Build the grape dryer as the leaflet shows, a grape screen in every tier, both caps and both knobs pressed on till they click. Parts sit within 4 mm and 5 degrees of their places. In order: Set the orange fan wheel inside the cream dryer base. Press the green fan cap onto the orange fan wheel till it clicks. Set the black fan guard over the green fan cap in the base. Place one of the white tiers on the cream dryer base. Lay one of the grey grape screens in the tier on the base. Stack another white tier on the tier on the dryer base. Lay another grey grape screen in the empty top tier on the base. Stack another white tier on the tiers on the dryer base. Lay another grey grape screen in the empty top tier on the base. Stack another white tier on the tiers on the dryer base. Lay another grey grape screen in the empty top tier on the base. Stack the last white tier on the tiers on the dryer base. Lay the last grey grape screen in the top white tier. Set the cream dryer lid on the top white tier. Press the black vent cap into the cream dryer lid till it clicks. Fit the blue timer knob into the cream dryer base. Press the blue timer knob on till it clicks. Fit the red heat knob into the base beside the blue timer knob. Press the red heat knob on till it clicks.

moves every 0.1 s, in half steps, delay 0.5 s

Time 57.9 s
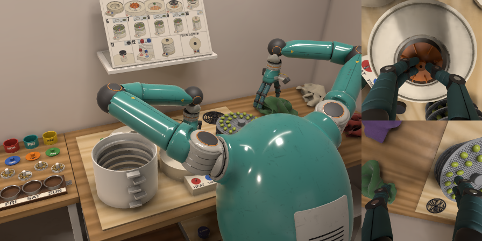C531 R597670580500600500426500432126t500425646i512574647m488574647e667612554 L508696521494600498495502600011t500515645i512487646m488486646e448621487

hold
L500504498
hold
hold
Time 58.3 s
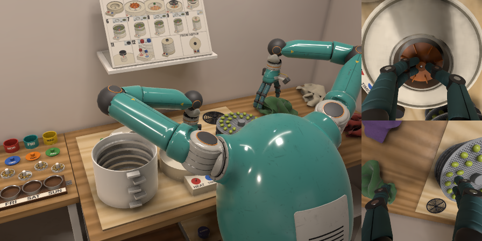C531 R597670580500600500426500433126t500425646i512574647m488574647e667612554 L508700521494600498495502600011t500516645i512487646m488487646e448623489

L500502498t500494498i500503499m500504498
Lt500498500i500501500m500501500
Lt500501500i500499500m500499500
L500498498t500502500i500498500m500498500
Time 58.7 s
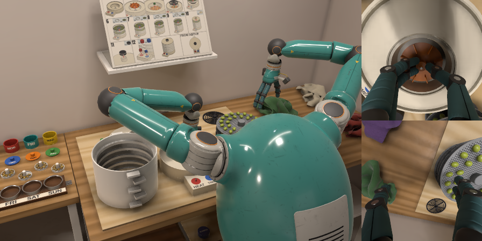C531 R597670580500600500426500432126t500425646i512574647m488574647e667612554 L508701521494600498495502600011t500516645i512487646m488487646e448624489

L500476500t500502500i500497500m500497500
L496448502
L476428508500504500500i500497500m500497500e494460466
L454428517500508498500e487466452
L426450525500510498500i500498500m500498500e479486444
L406476529498512498500t500501500e475502444
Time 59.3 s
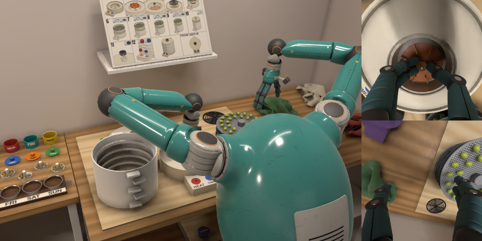C531 R597670580500600500426500433126t500425646i512574647m488574647e667612554 L508701521494600498495502600014t500518645i512486646m488487646e448624489

L398496527498512498500e477512450
L396508525500512500500e479514454
L396520523502514500500e484516460
L396528521500514500500
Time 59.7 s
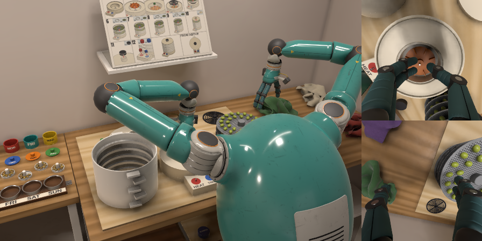C531 R597670580500600500426500432126t500425646i512574647m488574647e667612554 L501686524495600499499501600018t500519645i512483646m488483646e445617478

L400534519500514500500
L402538521500514500500
L402542523500512500500
L404540525500512498500
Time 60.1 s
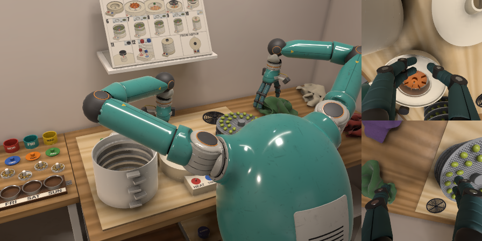C531 R597670580500600500426500432126t500425646i512574647m488574647e667612554 L482685529496600498507503600020t500519645i512482646m488482646e441619470

L404536533502514498500
L406530539502514500500
L409520549500514500500e511518550
L415506559500512500500
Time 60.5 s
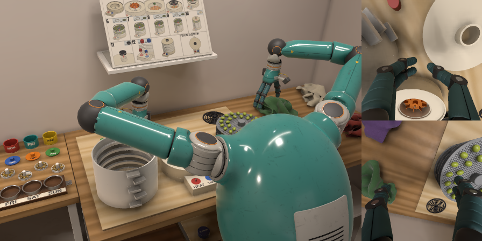C531 R597670580500600500426500432126t500425646i512574647m488574647e667612554 L459693534497600498518503598020t500520645i512482646m488482646e438624465

L427490565500512500500
L441484565500512500500
L455486557500510502500
L470500542500506502500
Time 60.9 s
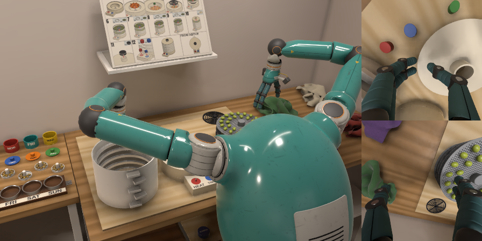C531 R597670580500600500426500433126t500425646i512574647m488574647e667612554 L435701542499600497528503596020t500520645i512482646m488482646e439630472

L484508528
L494506512
hold
hold
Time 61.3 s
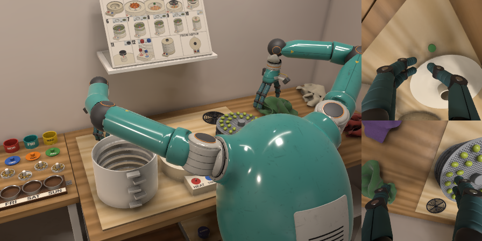C531 R597670580500600500426500433126t500425646i512574647m488574647e667612554 L420700555500600497537503593020t500520645i512482646m488482646e446635489

hold
L500500500500502500500
hold
hold
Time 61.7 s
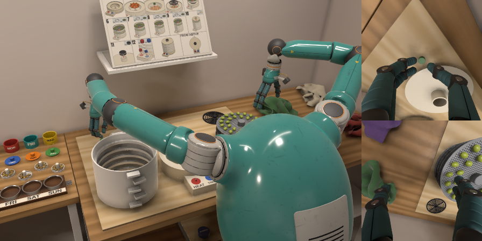C531 R597670580500600500426500432126t500425646i512574647m488574647e667612554 L417701560499600497538503592020t500520645i512482646m488482646e449637495

R478492510500492500500t500504500i500496500m500496500 L502516502m500499500
R454486523500484500500t500512500i500488500m500488500 L504534502500498500500t500496499i500502500m500502500
R432500539500476500500 L502536502t500500501i500499500m500499500
R421518553500470500500t500510499i500490499m500490499 L500528500t500497500i500502500m500502500
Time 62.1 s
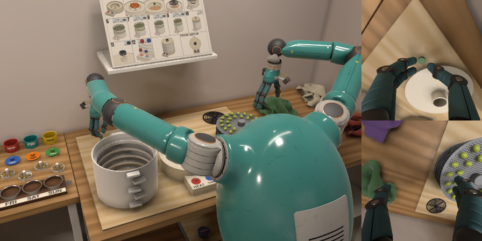C531 R597670580500600500426500432126t500425646i512574647m488574647e667612554 L417701560499600497539503592020t500520645i512482646m488482646e449637495

R421534559500470500500t500507500i500489500m500489500 L500518500i500503500
R423544559500470502500t500506500i500489500m500489500 Lt500495500i500504501m500504501
R425548559500470502500t500506500i500488500m500488500 Lt500496500i500504500
R425550557500470500500t500506500i500489500m500489500e414528525 Lt500496500i500505500m500504500
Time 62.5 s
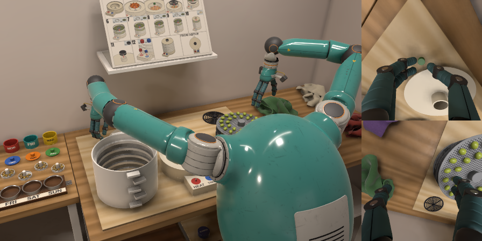C531 R593669582500600499430500428121t500430646i512568647m488568647e663611557 L417704560499600497538503592019t500519645i512482646m488482646e449639495

R423552553502470500500t500507500i500488500m500488500 L498504500t500499500i500503500m500506500
R421554547502470502500t500508500i500488500m500488500 Li500501500m500501500
R418556539500470502500t500509500i500488500m500488500 Lt500496499i500503499m500503499
R420556533500470500500t500509500i500488500m500488500 Lt500493497i500506497m500504497
